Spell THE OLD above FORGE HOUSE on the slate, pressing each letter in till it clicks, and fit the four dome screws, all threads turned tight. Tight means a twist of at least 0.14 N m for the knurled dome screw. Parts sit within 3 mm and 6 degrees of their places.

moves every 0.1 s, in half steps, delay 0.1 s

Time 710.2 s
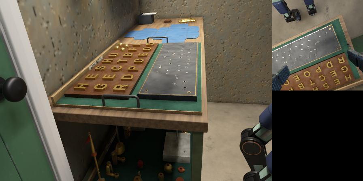C527 R529505426500600500460500409138e615420419

hold
B503499506
B511496521
B520493538
B526491548
B525491547
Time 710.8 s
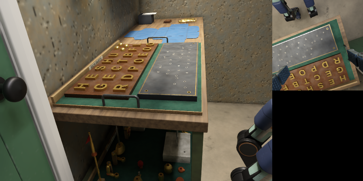C527 R523505421499600500467500406138e611420421

B518494535
B508498515
hold
hold
hold
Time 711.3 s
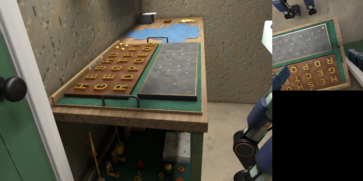C527 R518505416500600500475500403138e604420424

hold
hold
R494510511500486500495
R486522521500472500486
R479536535500464500500
R471546545500462500484
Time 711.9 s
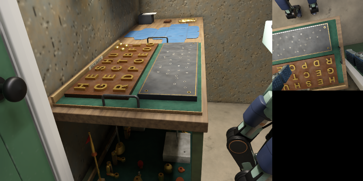C527 R516508418500600500485500401127e603421425

R466554554500462500500
R461560561500460500479
R460564564500460500500
R460564564499460502480
R461564562499460502500
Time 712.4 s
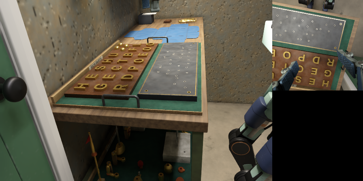C527 R508521432500600500518500402100e590425433

R461562562501462503480
R460564564501462503500
R460564564500460500480
R461562562500460500500
R461562562501462503489
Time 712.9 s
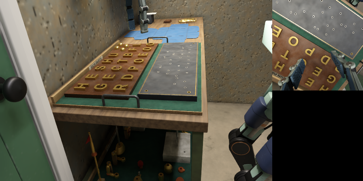C527 R496540451501600499556499417066e576435446

R461562562501462503500
R461564562501462503500
R459564562501460503500
R461562562501460503500
R466554554502462501500
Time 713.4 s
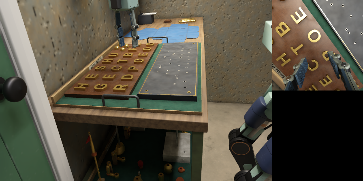C527 R485558468500600500582499443055e563450459

R473544541502462501500
R482534527501466503500
R489524517499474502500
R495512509499486502500
hold
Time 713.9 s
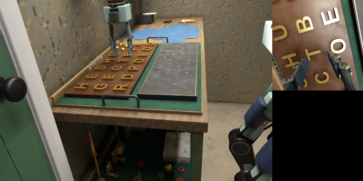C527 R479569479501600500596499473055e557462466

R500500500
hold
hold
R499504504
R497510509502502501500
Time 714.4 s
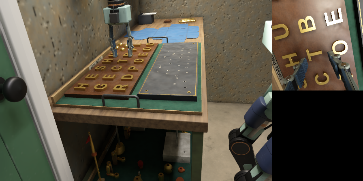C527 R479570479500600500597500475055e557463467

R494518511
R495524509
R498522506500502500500
R499514502
R500512500
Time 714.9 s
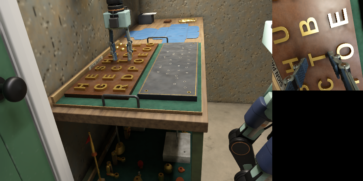C527 R478575481500600500596500473055e555466468

R500514500
hold
hold
R500500500502500501496
hold
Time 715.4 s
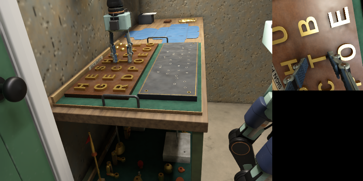C527 R478577481500600501596501473055e555467468

R500500500500500500500
hold
hold
R500500500500500500477
hold
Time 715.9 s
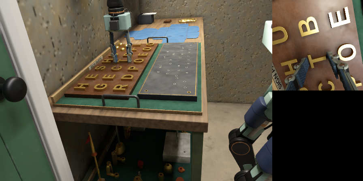C527 R477577481499600501596501473051e555467468

hold
R500500500
hold
hold
R500498500
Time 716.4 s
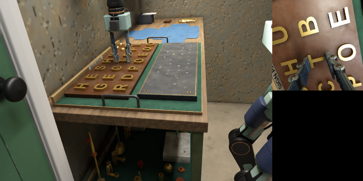C527 R478577481499600501596501473041e555467468

R500492500
R503480499
R510466491e516478502
R518460479
R536470458
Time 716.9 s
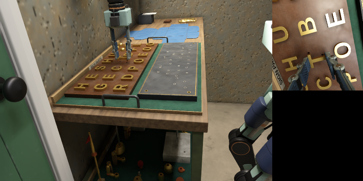C527 R478573480499600501596501473041e557464468

R555484437
R567494426499500497500
R570498423
R567500424
R568500422
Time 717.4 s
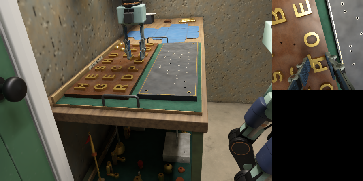C527 R495569462499600501596501473041e566449461

R570500423
R569500427
R559500436
R547502447
R532506463
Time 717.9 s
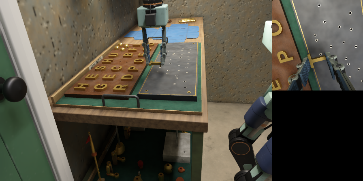C527 R512569443499600501596501473041e574438451

R521510476
R510508491
hold
R500500500
hold
hold
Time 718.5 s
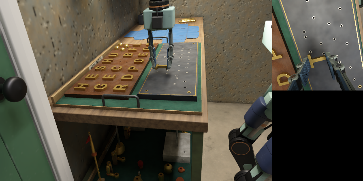C527 R516570439500600500596500473041e575436449

R500510500
R502518501
R501520503
R499518502
R500516500
